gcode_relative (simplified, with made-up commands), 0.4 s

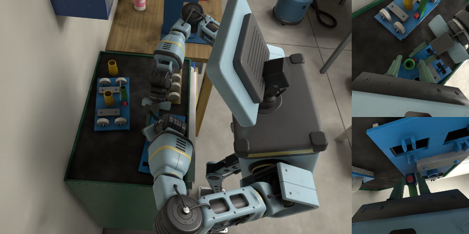R 428 -46 44, 8 70 -71, -99 12 0, 32. L 435 -15 104, 37 -44 -82, -78 -62 -2, 44. Base. Camera 381 518 1023, -4 -54 -84, -100 -4 7

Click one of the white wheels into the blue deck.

T1 G91 G1 X-0.8 Y-5.2 Z4.7
T2 G91 G1 X-2.1 Y2.4 Z5.1
